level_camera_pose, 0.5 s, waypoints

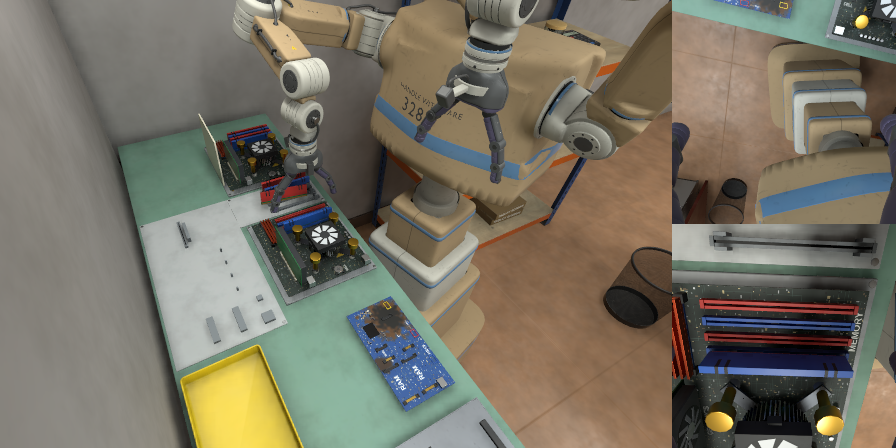R -57 645 726, 0 100 -1, 88 0 47, 126, tips 0 -81 142, 0 80 143. L 210 367 534, 0 100 0, -68 0 73, 126, tips 0 75 146, 0 -74 147. Base. Camera 719, 2 71 71, 100 -3 0
R486661432500600499588500547126t500500500i500500500 L552592383500600500432500573126t500500500i500500500 B500500500

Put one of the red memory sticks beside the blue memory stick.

R471663454506594468590509543126t500499499i500502499 L552592384500600500432500573126
